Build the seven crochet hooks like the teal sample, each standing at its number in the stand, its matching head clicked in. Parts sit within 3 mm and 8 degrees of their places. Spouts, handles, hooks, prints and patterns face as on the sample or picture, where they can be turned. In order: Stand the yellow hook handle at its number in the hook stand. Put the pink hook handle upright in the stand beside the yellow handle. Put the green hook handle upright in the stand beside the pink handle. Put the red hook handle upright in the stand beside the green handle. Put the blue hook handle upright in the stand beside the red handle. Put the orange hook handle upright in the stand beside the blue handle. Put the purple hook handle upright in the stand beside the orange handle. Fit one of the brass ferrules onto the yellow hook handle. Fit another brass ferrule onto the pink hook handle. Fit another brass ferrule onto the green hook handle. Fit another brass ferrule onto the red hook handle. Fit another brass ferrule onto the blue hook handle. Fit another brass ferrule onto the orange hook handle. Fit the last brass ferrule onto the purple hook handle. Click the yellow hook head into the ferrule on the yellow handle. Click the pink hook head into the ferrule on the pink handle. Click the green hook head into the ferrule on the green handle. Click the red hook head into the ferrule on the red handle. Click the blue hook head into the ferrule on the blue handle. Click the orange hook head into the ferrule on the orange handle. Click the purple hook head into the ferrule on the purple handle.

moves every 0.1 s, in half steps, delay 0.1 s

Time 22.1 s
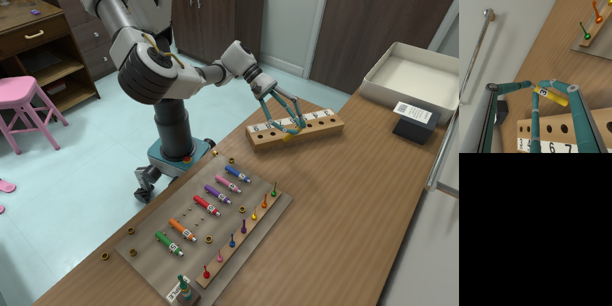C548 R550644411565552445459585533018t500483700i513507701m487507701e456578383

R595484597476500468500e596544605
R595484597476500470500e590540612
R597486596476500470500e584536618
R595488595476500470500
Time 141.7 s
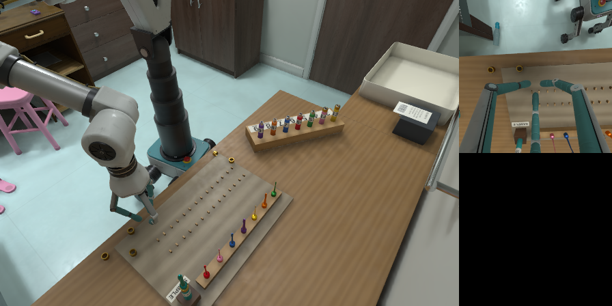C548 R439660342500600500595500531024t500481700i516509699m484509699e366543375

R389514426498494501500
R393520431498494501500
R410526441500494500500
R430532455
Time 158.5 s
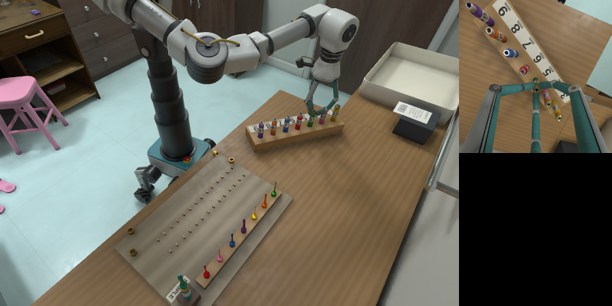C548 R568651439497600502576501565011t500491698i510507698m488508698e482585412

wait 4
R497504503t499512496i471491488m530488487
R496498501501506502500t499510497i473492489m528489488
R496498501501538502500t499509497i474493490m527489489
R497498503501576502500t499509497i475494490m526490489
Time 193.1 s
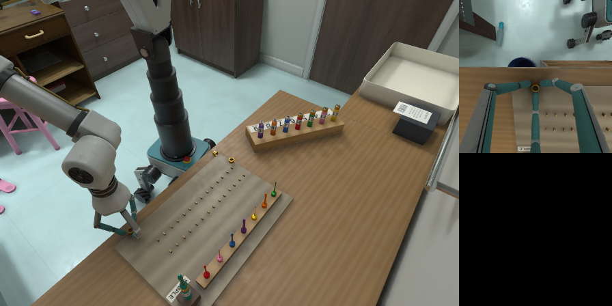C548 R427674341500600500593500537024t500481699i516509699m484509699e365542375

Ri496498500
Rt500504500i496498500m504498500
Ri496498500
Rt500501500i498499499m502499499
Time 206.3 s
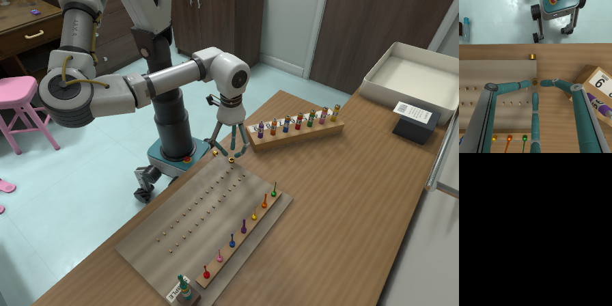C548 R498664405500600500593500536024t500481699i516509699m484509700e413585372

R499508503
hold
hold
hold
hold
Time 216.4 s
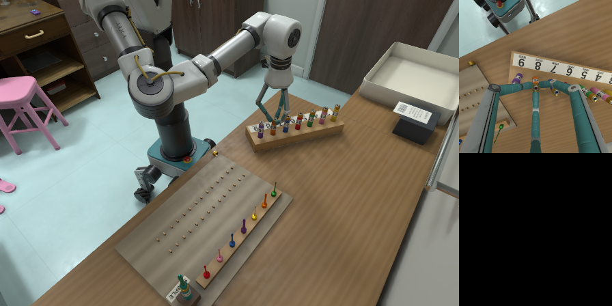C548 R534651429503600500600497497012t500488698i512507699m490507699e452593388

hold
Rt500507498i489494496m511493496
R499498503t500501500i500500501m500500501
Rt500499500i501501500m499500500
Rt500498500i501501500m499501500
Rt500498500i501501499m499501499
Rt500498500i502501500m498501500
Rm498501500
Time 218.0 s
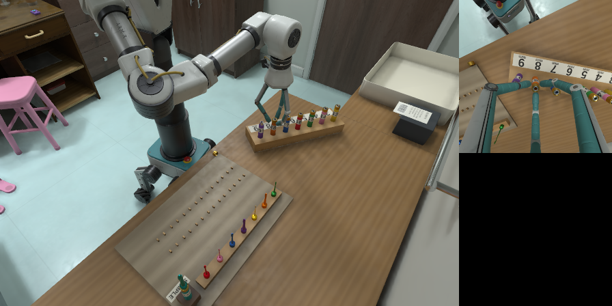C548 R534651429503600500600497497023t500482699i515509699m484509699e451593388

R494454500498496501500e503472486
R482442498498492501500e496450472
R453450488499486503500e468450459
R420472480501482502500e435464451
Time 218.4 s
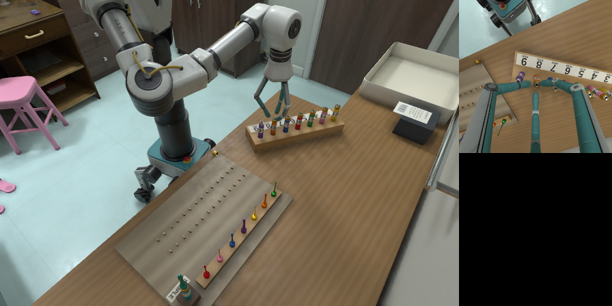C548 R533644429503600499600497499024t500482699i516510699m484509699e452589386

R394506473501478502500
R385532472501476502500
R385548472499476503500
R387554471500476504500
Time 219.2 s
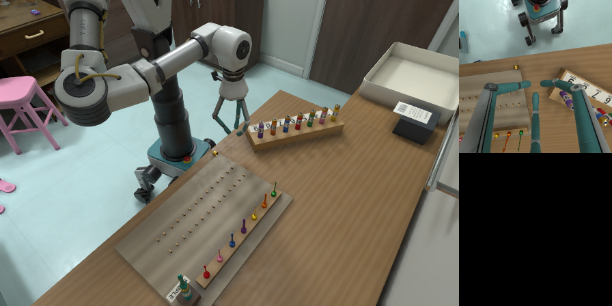C548 R498655418502600500597499525024t500482699i516510699m484509699e420585373

R420560480499482503500
R441556485499484503500
R464546494499488503500
R480534497
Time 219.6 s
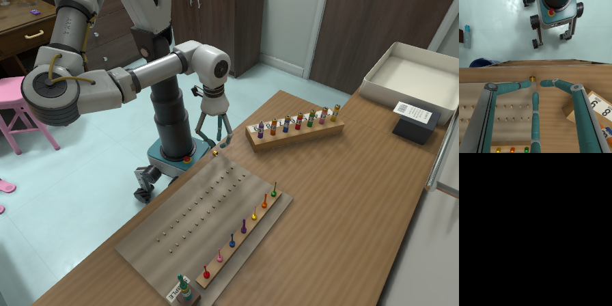C548 R485665415500600500594500535024t500482699i516510699m484509699e406583371

R492518501500496500500
hold
hold
hold
hold
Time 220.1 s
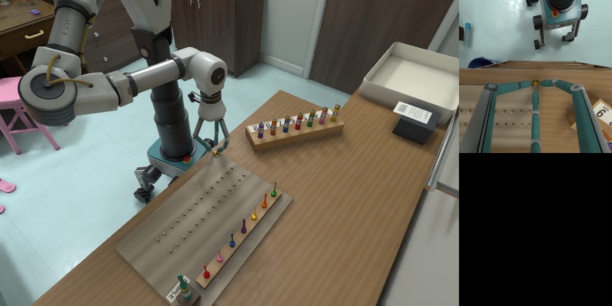C548 R483668414500600500593500538024t500482699i516510699m484509699e404583372

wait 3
R499506503
R499512503
R497520503
R500522504
R500520504
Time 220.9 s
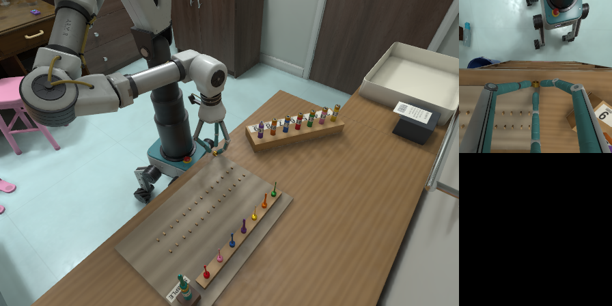C548 R483670414500600500593500538024t500482699i516510699m484509699e404584372

R499514503
R497506503
R493502505
R490498508
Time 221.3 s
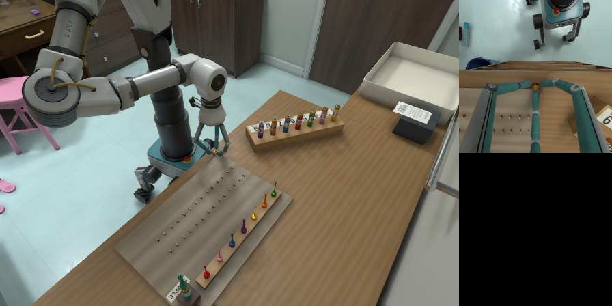C548 R483673415500600500593500538024t500482699i516510699m484509699e404586373

R489494510
R488492513
R486492514
R484492514
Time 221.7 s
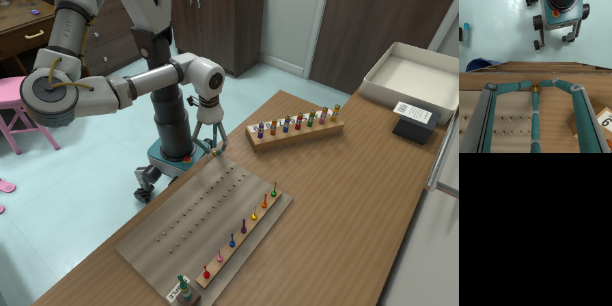C548 R482673416500600500593500538024t500482699i516510699m484509699e403585372

R484494514
R483494517
R485496516
hold
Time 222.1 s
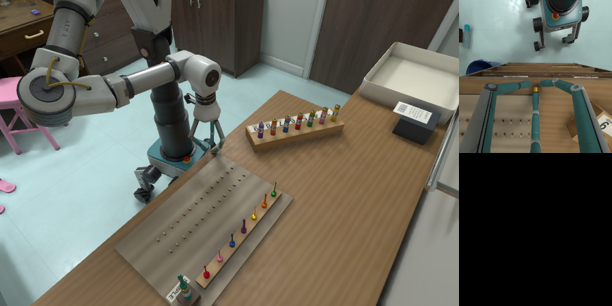C548 R479672418500600500593500538024t500482699i516510699m484509699e401585372

R494498507
R497498503
hold
hold
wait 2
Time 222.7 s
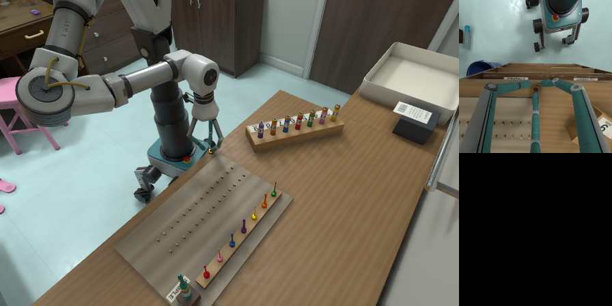C548 R478672419500600500593500538024t500482699i516510699m484509699e400585373

hold
R501498502500492500500
R503498501500484500500
R504498499500472500500
R506496498500464500500
R506496498500458500500
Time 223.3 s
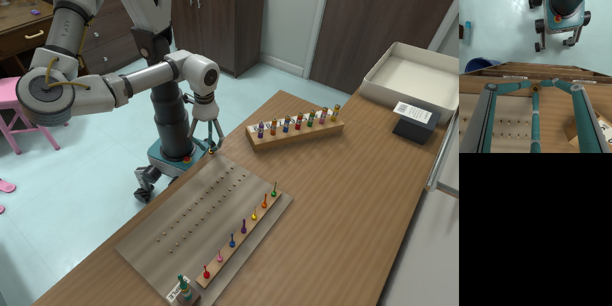C548 R478672419500600500590500544024t500482699i516510699m484509699e401585372

R506498498500454500500
R506500498500452500500
R505502496500452500500
R506502498500454500500
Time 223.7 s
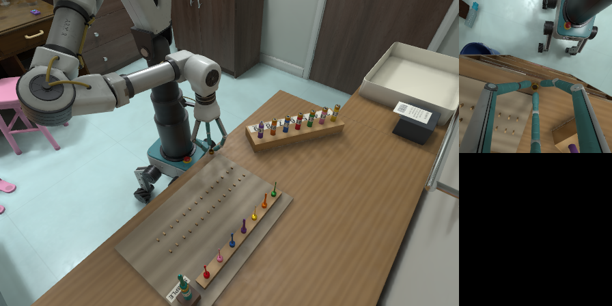C548 R479672418500600500576500565024t500482699i516510699m484509699e402584372

R504504499500460500500
R503508501500470500500
R501514502499480498500
R499516503
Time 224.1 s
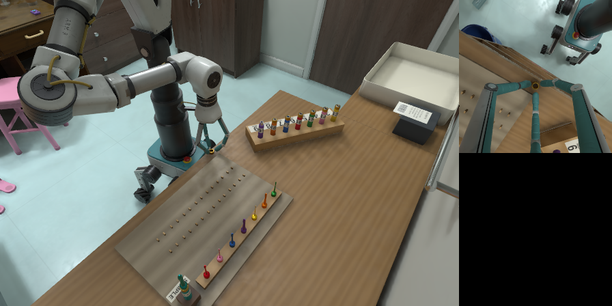C548 R480673417500600501558500581024t500482699i516510699m484509699e403584372

R499514503
R499508503498500501500
hold
hold
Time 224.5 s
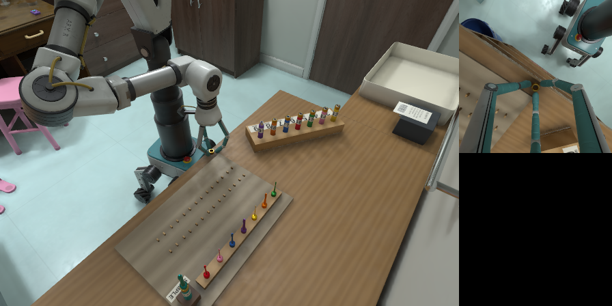C548 R480675417500600500554500584024t500482699i516510699m484509699e403585372

R499498503500500500500
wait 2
Rt500504500i496498500m504497500
hold
Ri496497500m504497500
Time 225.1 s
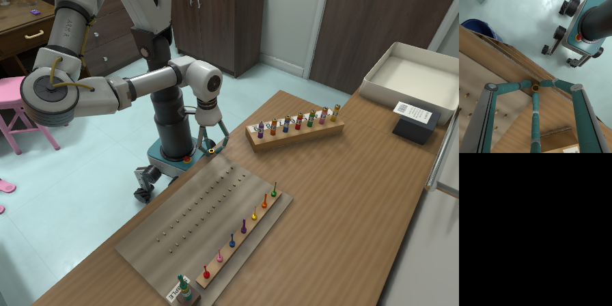C548 R480676417500600500554500584023t500482699i516510699m484509699e403585372

Rt500504500i496497500m504498500
Rt500499501i500499500m501500500
Rt500503499i495497498m506497498
Rt500508497i489494495m511493495
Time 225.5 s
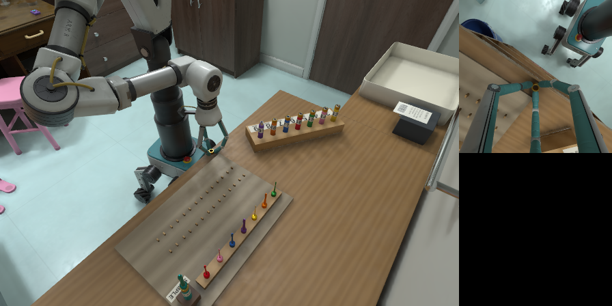C548 R480676417500600500554500584015t500486700i513507700m488507700e403585372

Rt500511496i486493494m514492494
hold
hold
R499488503t500512496i483491494m517490493
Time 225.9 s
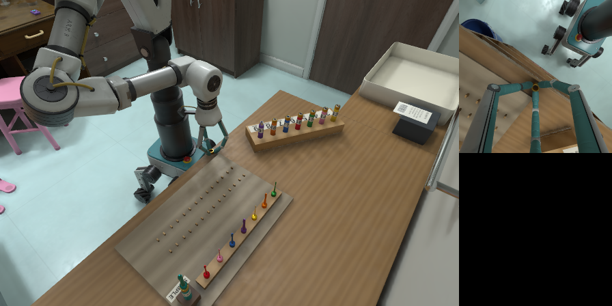C548 R480676417500600500554500584013t500487699i511507699m489506699e403585372

R501474502t500513495i482490493m517489492
R505452502500504500500m518489492
R513434506500508500500
R536416510500512500500
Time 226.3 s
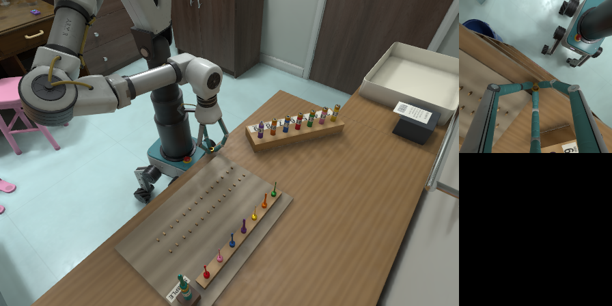C548 R480673417500600500555500584012t500488698i511507699m489506699e403584372

R559406515500514500500
R583410518500516500500
R599418521500518500500
R609426524500518500500
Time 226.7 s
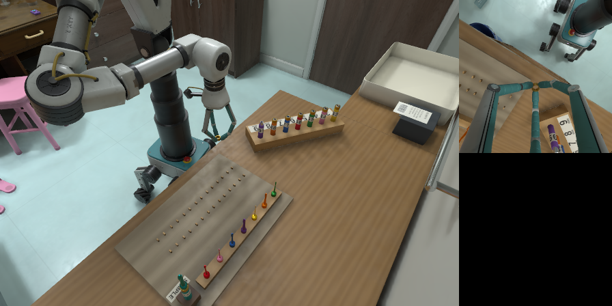C548 R488659419500600500561500579012t500488698i511507699m489506699e410582371

R613430524498518501500
R612434525498518501500
R608438522500516500500
R593446521500514500500
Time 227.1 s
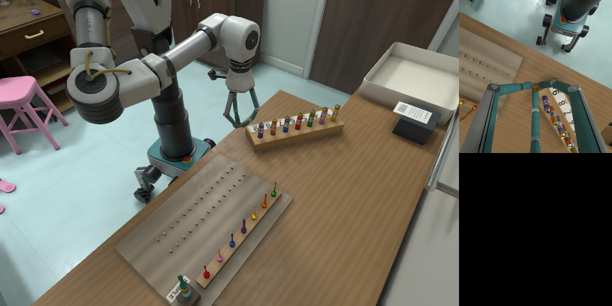C548 R506647422500600500569500573012t500488698i511507699m489506699e430584374

R576454517500512500500
R554466514499510498500
R536476510
hold
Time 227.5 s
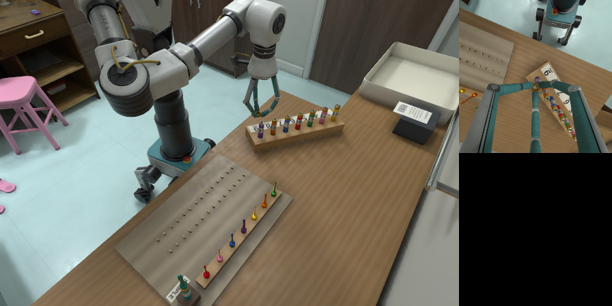C548 R520640425499600500574500567012t500488698i511507699m489506699e444582378

R508492504
hold
hold
hold
hold
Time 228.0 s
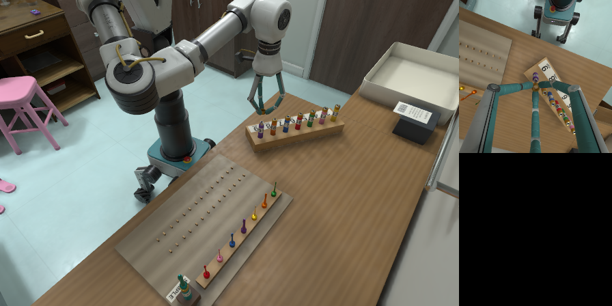C548 R523638426500600500575500566012t500488698i511507699m489506699e446582379

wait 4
R499512503t500516494i477487489m523486489
R497524503502500499500t500517493i476486488m524485488e488504496
R497538503501500497500m525485488
R496540501503500497500i476486489
R497534503
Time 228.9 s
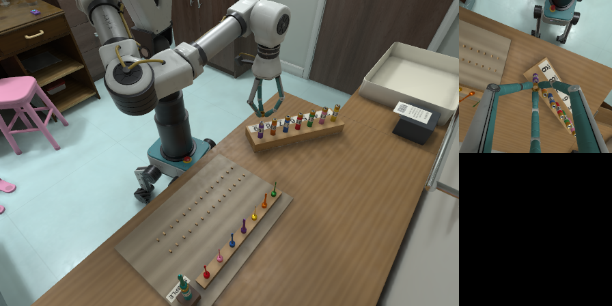C548 R523641426500600501575499566012t500488698i511507699m489506699e445583379

R499524503501500497500
R499514503
R501508502
R501504502
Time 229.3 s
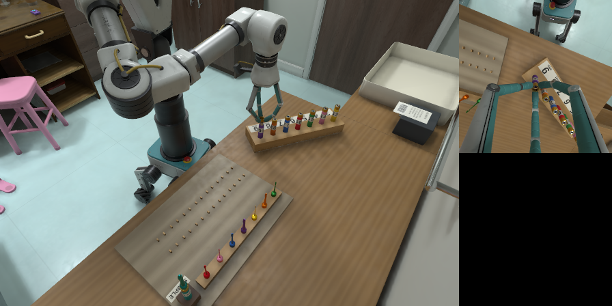C548 R523647426502600502575497566012t500488698i510507699m489506699e443585379

R503504503
R501504504
R501506504
R499510503
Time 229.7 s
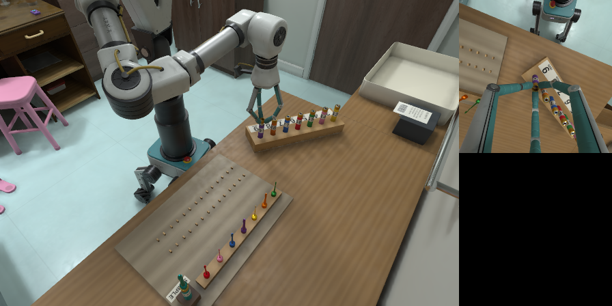C548 R523648426502600502575497566012t500488698i510507699m489506699e443585379

R499512503
hold
hold
hold
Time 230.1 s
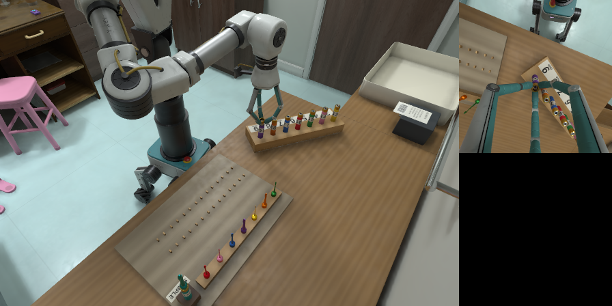C548 R523648426503600502575497566012t500487698i511507698m489505699e442586379

Rt500518494i477486489m525487489
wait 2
R496500501
R494494500
R492490496
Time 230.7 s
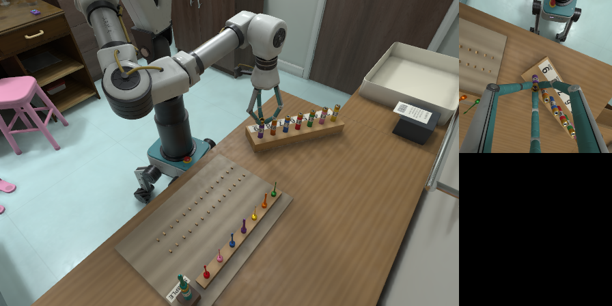C548 R523648426503600502575497566012t500487698i511506698m489505699e442586379

R490490495
R492490495
R493490498
R496490500
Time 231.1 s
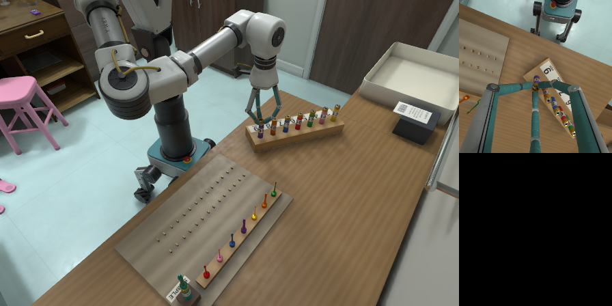C548 R522647425502600502575497566012t500487698i511506698m490505699e441585379

R499490503
R501490508
R503492514
R504494516
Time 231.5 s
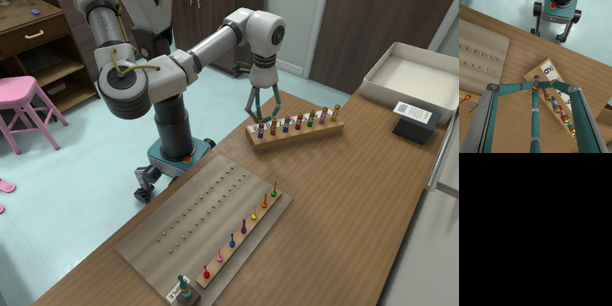C548 R522646425502600502575497566012t500487698i511506698m490505699e441585378

hold
hold
R499498503
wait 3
R501502504497500503500
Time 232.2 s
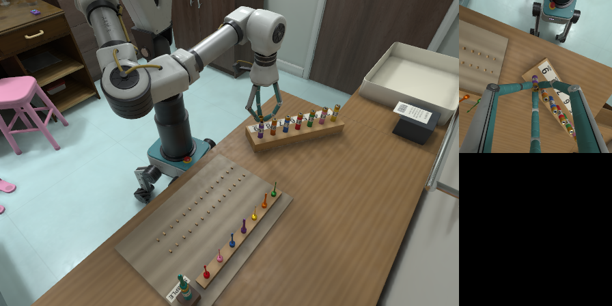C548 R522646426502600502575497566012t500487698i511506698m490505699e442585379

R503506503493500505500i477485489m525487488
R506506504492500507500
R505506502
R503504503497500503500
